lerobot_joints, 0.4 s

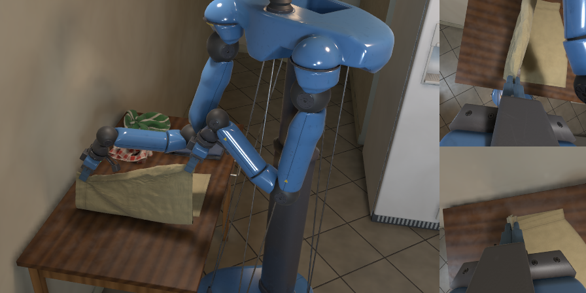R joints 17 11 95 -14 -80 27, 565 -416 956, 35 -35 -87, -70 -71 1, 5. L joints -60 0 135 -7 -111 11, 291 -100 1079, 30 -30 -90, -71 -71 0, 3. Torso joints 780. Base. Camera 1011 1061 2041, -50 -68 -54, -82 58 3
{"right_j1.pos": 16.7, "right_j2.pos": 11.5, "right_j3.pos": 94.8, "right_j4.pos": -14.0, "right_j5.pos": -79.7, "right_j6.pos": 27.1, "right_grip.pos": 5, "left_j1.pos": -60.0, "left_j2.pos": 0.0, "left_j3.pos": 135.2, "left_j4.pos": -6.8, "left_j5.pos": -110.6, "left_j6.pos": 11.2, "left_grip.pos": 3, "t1.pos": 780.2, "forward.pos": 0.0, "left.pos": 0.0, "turn_left.pos": 0.0}

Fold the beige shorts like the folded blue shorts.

{"right_j1.pos": 16.5, "right_j2.pos": 11.6, "right_j3.pos": 94.5, "right_j4.pos": -14.2, "right_j5.pos": -79.4, "right_j6.pos": 27.3, "right_grip.pos": 4, "left_j1.pos": -59.6, "left_j2.pos": -0.1, "left_j3.pos": 135.4, "left_j4.pos": -6.6, "left_j5.pos": -110.6, "left_j6.pos": 11.0, "left_grip.pos": 4, "t1.pos": 780.2, "forward.pos": -48.3, "left.pos": -47.8, "turn_left.pos": 0.0}
